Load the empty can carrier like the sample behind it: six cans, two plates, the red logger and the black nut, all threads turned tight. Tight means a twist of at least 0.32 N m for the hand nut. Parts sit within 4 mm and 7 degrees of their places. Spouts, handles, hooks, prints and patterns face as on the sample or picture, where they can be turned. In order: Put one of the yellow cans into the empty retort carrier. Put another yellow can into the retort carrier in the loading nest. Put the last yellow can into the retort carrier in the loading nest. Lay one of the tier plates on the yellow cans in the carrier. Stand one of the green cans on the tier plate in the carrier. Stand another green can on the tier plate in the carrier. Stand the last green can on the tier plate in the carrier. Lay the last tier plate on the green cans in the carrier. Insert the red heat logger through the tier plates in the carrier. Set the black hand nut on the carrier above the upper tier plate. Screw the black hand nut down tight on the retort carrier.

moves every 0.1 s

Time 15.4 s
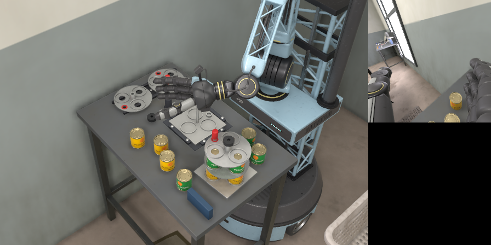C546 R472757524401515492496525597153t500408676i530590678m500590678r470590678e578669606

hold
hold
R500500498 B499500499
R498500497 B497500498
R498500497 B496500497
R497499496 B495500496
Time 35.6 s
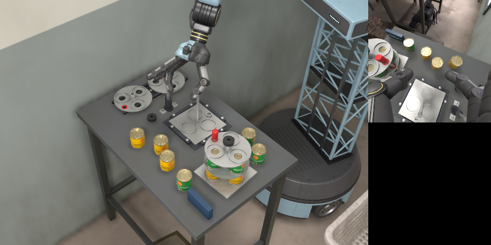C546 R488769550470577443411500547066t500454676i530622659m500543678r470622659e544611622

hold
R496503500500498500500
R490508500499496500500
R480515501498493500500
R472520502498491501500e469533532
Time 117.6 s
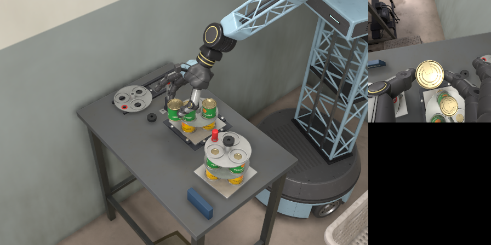C546 R484773537448582477461501592049t500463676i530594676m500535678r470596676e602637539

R506490526501534500500e501468518
R506491524501533500500e487463528
R506491522501531500500
R506491521501529500500
R507490522500531500500e467472538
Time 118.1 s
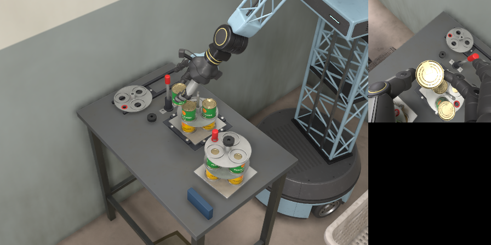C546 R488768551444582510518501598049t500463676i530594676m500535678r470596676e594619554

R509491524500533500500e474483528
R512492524500534499500e479490520
R512493525500535499500
R513496525501535499500
R514499525501535499500e475502514
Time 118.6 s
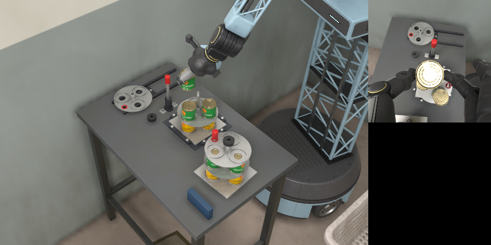C546 R495765566461583541573501568049t500463676i530594676m500535678r470596676e585614563

R514504523500533500500e466504520
R512511522500530500500e461507522
R509523518500523499500e464516513
R506534512500516499500e466524506
R504543506500509500500e472531496
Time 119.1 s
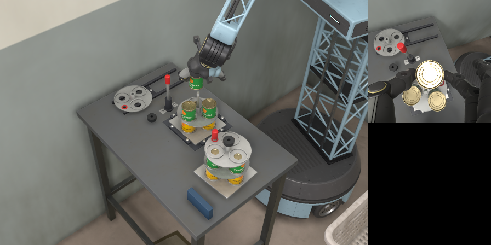C546 R501777576482583553595500531049t500463676i530594676m500535678r470596676e567620571

R501545502500504500500e479533488
R500540500e486531486
R500532499e491524489
R500520500e495515493
R500510501
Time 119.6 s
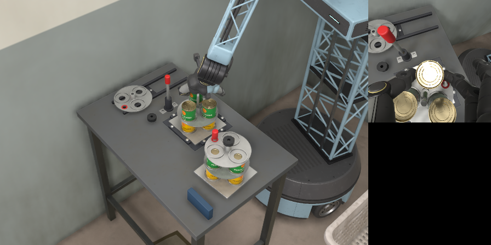C546 R501794576483583554596500529049t500463676i530594676m500535678r470596676e560634565

R500504500
hold
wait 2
R500500500
R499501500
R499502500
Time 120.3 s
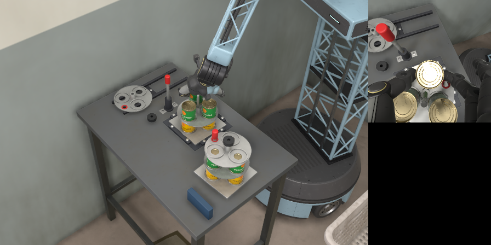C546 R501795576483583554596500529049t500463676i530594676m500535678r470596676e560635564

R499502500
R499503500
R499504500
R500505500
R500505500e495504502
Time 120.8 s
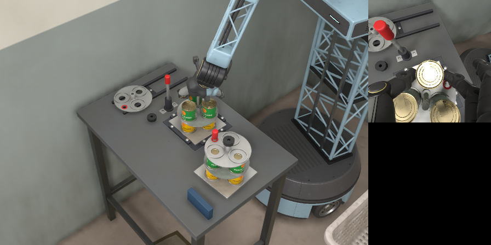C546 R501797576483583554596500529049t500463676i530594676m500535678r470596676e559637564

R500505500e493504504
R500505501e492503505
R500504500e494503504
R500499500e500500500
hold
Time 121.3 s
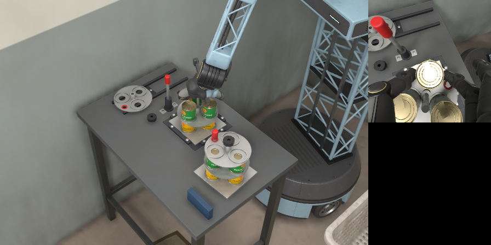C546 R501798576483583554596500529049t500463676i530594676m500535678r470596676e556638565

hold
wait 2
R501500500
Rt500513497m500479494r500499500
Rt500506499m500490498
R500499500t500499500m500500501r500501500
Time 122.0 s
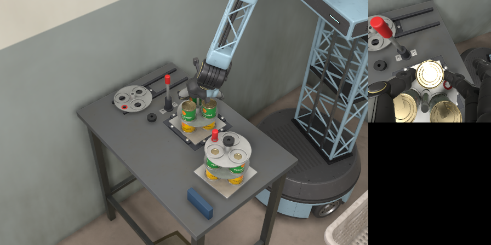C546 R501798576483583554596500529050t500463676i530594676m500535678r470595676e557638565

Rm500501500r500501500
R500498500t500499500
R500495500t500499500m500500499
R500491500t500498500m500501500
R499482501t500494500i500506497m500505500r500505497
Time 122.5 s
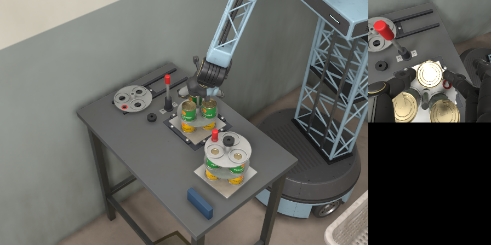C546 R501795576483583554596500529054t500460676i530594676m500538678r470596676e557636566

R498471501t500493500i500516492m500507500r500515491
R493463503500496500500t500495500i500517491m500505500r500517490
R485460507500492500500i500516490r500516490
R474465511500487499500i500515489r500515489
R463473516501482499500i500513490r500511491
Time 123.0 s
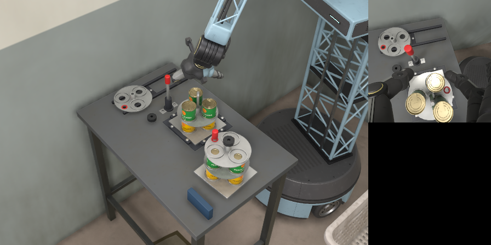C546 R492777579476583550590500543065t500455676i530618663m500543678r470618662e560622575

R456480519501478499500r500508493e499486517
R452484520500476500500
R452492520500475500500i500502498r500502498
R452502520500475500500
R454515519500476500500
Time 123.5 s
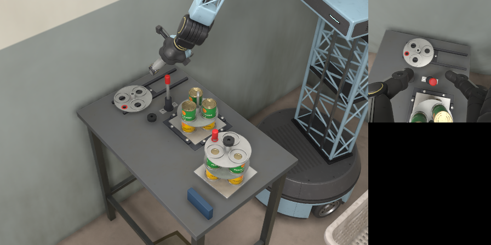C546 R467773589458583536563498578065t500455676i530624657m500543678r470624657e556618585

R456525518500478501500
R458532517500479501500
R460536516500480501500e486539477
R471531512500485500500e494538469
R484521506500491500500e503531467
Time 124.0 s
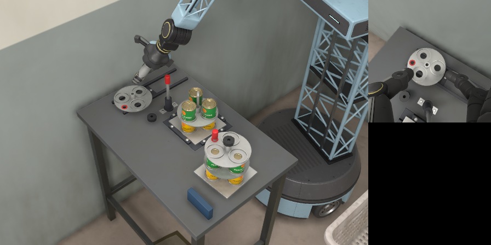C546 R447789597449583522534497594065t500455676i530624657m500543678r470624657e547633580

R491514503499495501500e513534456
R493512503500496501500e522542445
R492511501500496500500e522543449
R491510500500496501500e514538465
R491511504501497501500e506530479
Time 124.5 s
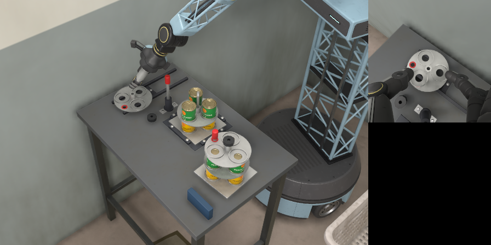C546 R443795598447583517527497596065t500455676i530624657m500543678r470624657e554652560

R491516504501496501500e502531484
R492526503500496500500e500541484
R493530502500496500500e500544485
R496523501e501533489
R499513501e501518494
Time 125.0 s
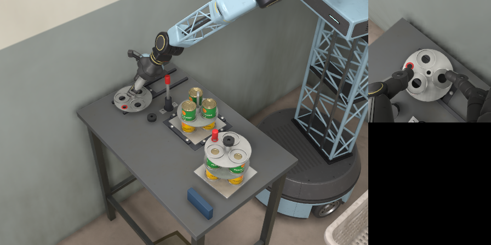C546 R440807599446583514521497598065t500455676i530624657m500543678r470624657e553669554

Re501508497
R500501500
hold
hold
R500501500t500503500m500497500
R500502500t500507500m500493500
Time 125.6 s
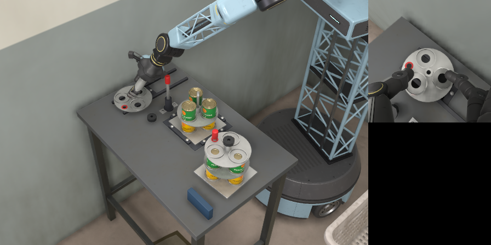C546 R440808599446583514521497598063t500456676i530624657m500542678r470624657e554671553

R499504500t500510500m500490500
R499505501t500512500m500488500
R499505501t500501500m500498500
R499505501t500505499i500498502m500492498r500498502
R499505500t500502500i500501500m500498500r500501500
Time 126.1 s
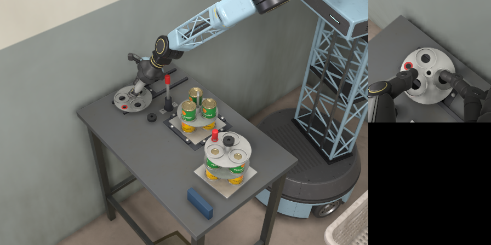C546 R439810600446583514521497598043t500465676i530624657m500531678r470624658e553674553

R499506501t500505500m500495500
R498505501t500504500
R498505501t500502500m500497500
R499505500t500507498i500497502m500488497r500496503
R499506500t500502500i500501499m500499500r500499500
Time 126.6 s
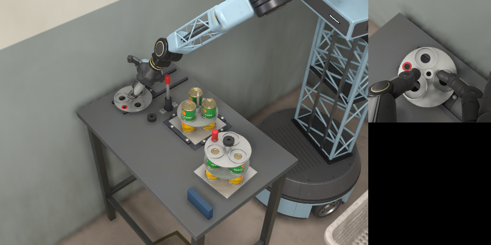C546 R439813600446583514521497598029t500471675i530621660m500523677r470623658e552677553

R499508500t500505499i500500499m500494498r500498501
R499509501t500499501m500506501r500502498
R499508500i500505496m500504501r500502499
R500506500i500505496
R500504500
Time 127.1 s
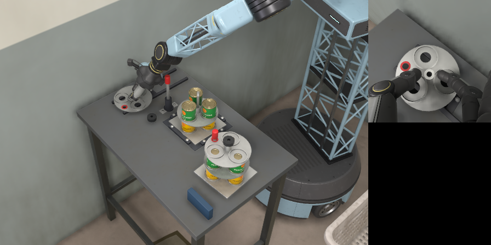C546 R438817600446583515521497598032t500471676i530623659m500526678r470625656e551681553

Ri500503497
hold
hold
Rt500503500m500497500
R500501500t500505500m500495500
hold
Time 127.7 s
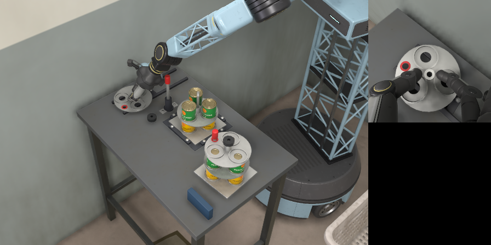C546 R438818600446583514521497598027t500474676i530624657m500524678r470625657e551681553

R500501501t500505500m500495500
Rt500505500m500495500
R500501500t500505500
R500501500t500500501m500495500
R500501500t500504499m500493498
R500501500t500513495i500494505m500479491r500497503
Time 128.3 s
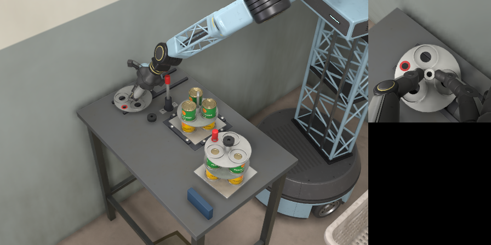C546 R438818600446583514521497598018t500477676i530625657m500518678r470625657e551682553

Rt500523489i500493506m500467482r500493506
Rt500526488i500493506m500463480r500491508
Rt500526488i500492506m500463480r500492507
R500499500i500492506r500492506
R500495500i500492506r500492506
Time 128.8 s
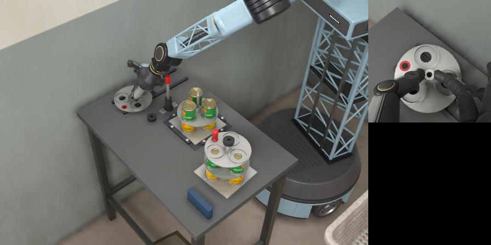C546 R438819600446583514521497598014t500480675i530614665m500517677r470614666e551682553

R500489500i500492505r500494504
R501478499500498500500i500492505r500495504
R504468496500495500500i500492505r500497502
R507458491500489500500i500492505r500498501
R510453486500484500500
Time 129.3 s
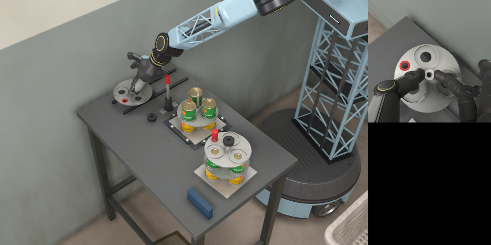C546 R440806598445583510513497599014t500480675i530603673m500517677r470606672e556673550

R512450483500478500500
R515451481500474500500
R516452479500472500500
R517454479500471500500e514475498
R518460480500470500500
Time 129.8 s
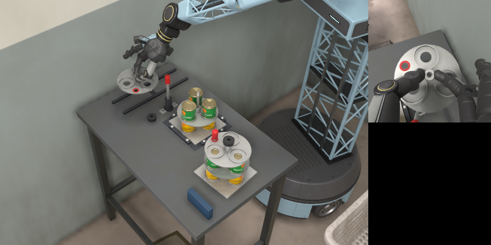C546 R448780587446583484467496594014t500480675i530599675m500517677r470602674e567660546

R519468481500469500500
R521479482500467499500e495487509
R522488482499465499500e490493510
R523495483499465499500e487498510
R524497484499465499500e486500510
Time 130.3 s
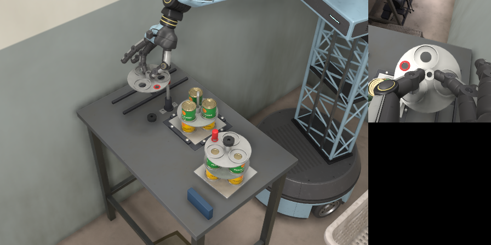C546 R460770576464583456419496558014t500480675i530599675m500517677r470602674e566654549

R525499486500464499500e486503509
R526501488500464500500e486505509
R527502489500465499500e488507507
R528502490499465499500e489509505
R529502492500464499500e491510503
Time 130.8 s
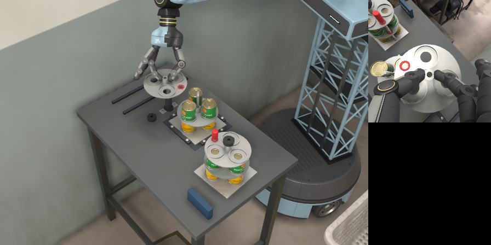C546 R475769569497583444400495498014t500480675i530599675m500517677r470601674e561656552

R529503493500464499500e494510501
R531504494500464499500e497512498
R532505496500465499500e500511496
R532506498500465499500e503510494
R531507499500467499500e506512491
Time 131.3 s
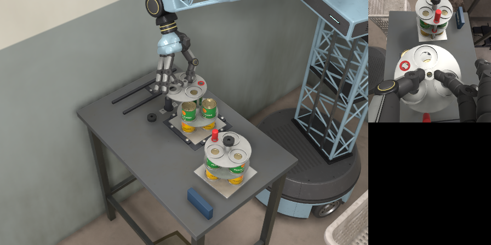C546 R492771567532583454422495438014t500480675i530599675m500517677r470601674e561661550

R527508499501472499500
R521509500501478499500
R513508501500486499500
R506506501500494499500
R502503501500498500500
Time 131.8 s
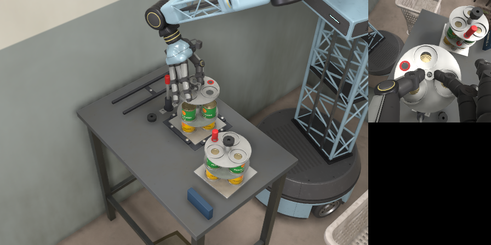C546 R502776567546583468447496415014t500480675i530599675m500517677r470601674e564665547

hold
hold
hold
hold
R500501500
R499503500
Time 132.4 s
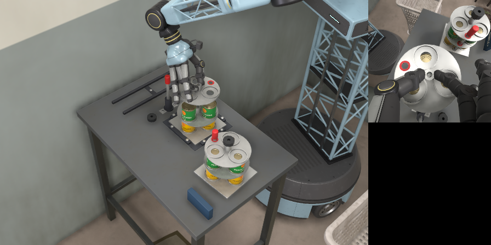C546 R502776567546583468448496415014t500480675i530599675m500517677r470601674e564665546

R499504501e499506499
R500503501
R501503500
R500503500
R499504500
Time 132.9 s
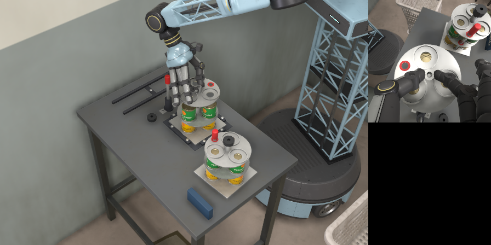C546 R502778567546583468448496415014t500480675i530599675m500517677r470601674e563667546

R499503500
R500501500
hold
hold
R500505500
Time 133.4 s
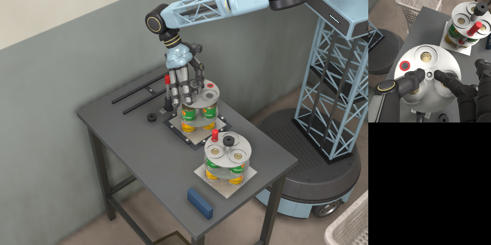C546 R502780567546583468448496415014t500480675i530599675m500517677r470601674e563668546

R501511500
R501516501e496512500
R500517501e497514499
R500514501
R500509500
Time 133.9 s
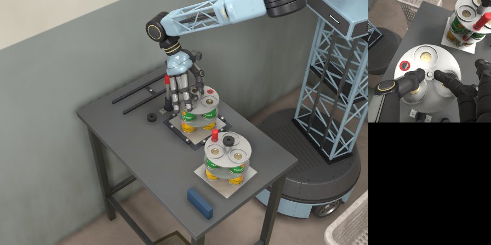C546 R502788567546583468448496415014t500480675i530599675m500517677r470601674e561673546

R500505500
R500503500
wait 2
Rt500513495m500480492r500503498
Rt500499500m500499500r500501500
R501501501m500501500
R501500501t500499500
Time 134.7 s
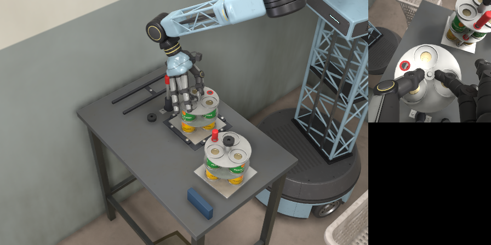C546 R502788567546583468448496415017t500478675i530599675m500519678r470601675e561674546

R501496500
R500491500t500499500i500502499m500500499
R499483501500502500500t500495500i500506497m500505500r500505497e503490500
R497476503500504499500t500489500i500514491m500510500r500514491e502486502
R494474508500509498500t500491500i500513492r500512492e496484507
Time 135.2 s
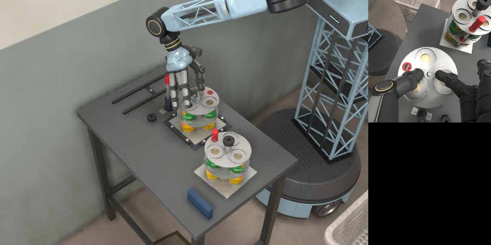C546 R501782567545583467445496417026t500474675i530604672m500523678r470606671e562669547

R490477514499515497500i500512492r500510493e490484512
R485484521498522497500i500511491r500509493e482488518
R482490526497527496500i500507494r500507494e478489522
R481494527496530496500i500505496r500506495e478489523
R481497527496530497500i500506495r500505496e479491523
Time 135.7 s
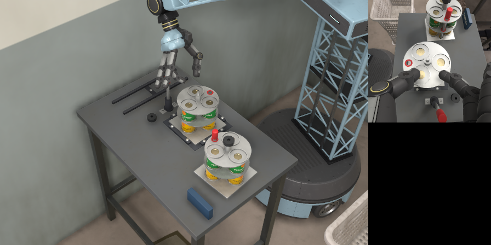C546 R493774578532579447416498446038t500468675i530617664m500529678r470619662e553662556

R481499527496530497500i500505496e480494522
R481500527495531498500i500505496r500504496e483493520
R481502527495531499500i500505496r500504496e485492519
R482505526495530499500e487493517
R484508523496527500500r500503497e489496515
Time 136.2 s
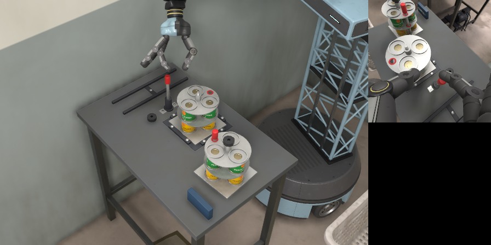C546 R482774592500572431400500500038t500468675i530623658m500530678r470621660e544659567

R487511520497523500500e491499511
R491510514498516500500e494501507
R494507508499510500500r500503497e496502504
R498505504499505501500
hold
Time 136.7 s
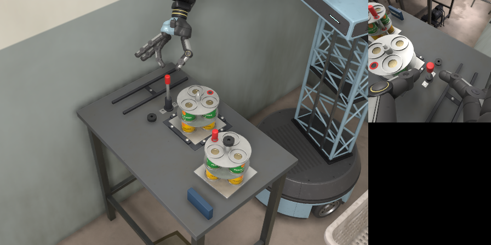C546 R477779598481569431404500527038t500468675i530625657m500530678r470619662e540659571

Rr500503497
hold
Rr500503497
Rr500507494
R499502497t500503500m500498500
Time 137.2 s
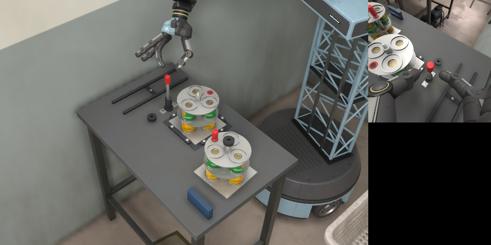C546 R477779598481569431404500527038t500468675i530625657m500530678r470620661e540659571

R497506492i500499501m500496499r500506495
R496511487t500510498i500495504m500484496r500499500
R495516484t500501501i500500499m500499501r500501499
R496516485t500505499i500499501m500493499r500500499e502512493
R497511490t500497501i500503497m500507502r500503497
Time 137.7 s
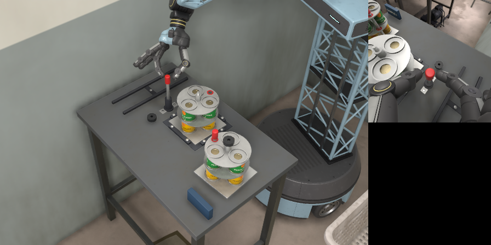C546 R475786591481569431404500527025t500474675i530624658m500522677r470623658e541663569

R499506496
Ri500501499
R500501500
hold
hold
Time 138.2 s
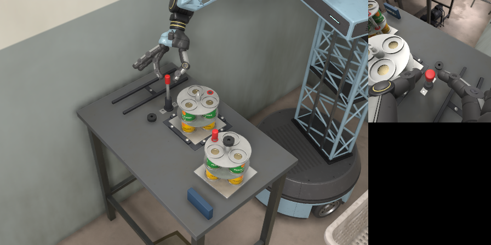C546 R475787591481569431404500527032t500471676i530625657m500527678r470624657e541664568

hold
R500500501t500501500m500499500
R501501501t500505500m500496500
hold
R500501501m500496500
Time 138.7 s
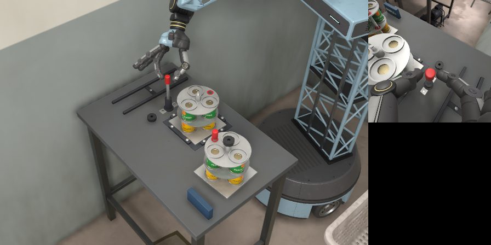C546 R475787591481569431404500527025t500475676i530625657m500524678r470624657e541664568

R500501501t500504500m500496500
Rt500504500m500496500
R500501500t500504500m500496500
Rt500504500m500496500
Rt500501499m500497499r500500501
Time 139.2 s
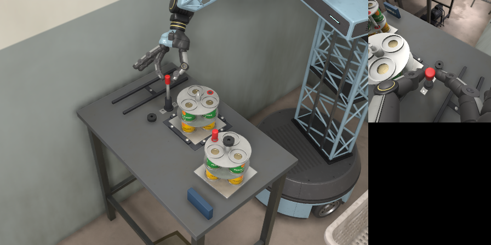C546 R475788591481569431404500527018t500479676i530625657m500520678r470624657e541665568

Rt500505498i500495504m500491497r500497503
Rt500509496i500493506m500484494r500493506
Rt500511496i500493506m500484493r500493506
Rt500511496i500492506m500484494r500492506
R500500500i500492506r500492506
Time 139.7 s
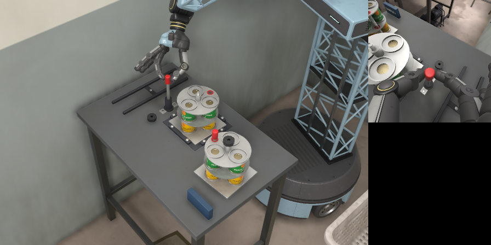C546 R475788591481569431404500527016t500479675i530616664m500518677r470616664e541665568

Ri500492506r500492506
Ri500492505r500492505
Ri500492505r500492505
Ri500492505r500492505
R500498500i500492505r500492505
